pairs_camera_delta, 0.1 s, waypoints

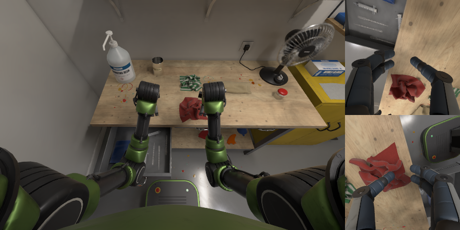R 172 -29 735, -1 53 85, -24 82 -52, 30, tips 0 -24 146, 12 23 147, -12 23 147. L -103 -29 729, 1 53 85, -19 -83 52, 30, tips 0 24 145, 12 -23 147, -12 -23 146. Base. Head 0 58. Camera 1635, 0 -53 -85

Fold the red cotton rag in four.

R: position x=+25 y=-1 z=+34 rotation rx=+0.1 ry=+0.4 rz=-0.3 grip=-1 thumb thumb_x=+0 thumb_y=+0 thumb_z=+0 index index_x=+0 index_y=+0 index_z=+0 middle middle_x=+0 middle_y=+0 middle_z=+0 | L: position x=+79 y=+1 z=+22 rotation rx=+0.3 ry=-0.6 rz=-4.0 grip=-1 thumb thumb_x=+0 thumb_y=+0 thumb_z=+0 index index_x=+0 index_y=+0 index_z=+0 middle middle_x=+0 middle_y=+0 middle_z=+0 | base forward=+0 left=+0 turn_left=+0.0 | head pan=-0.5 tilt=-0.1
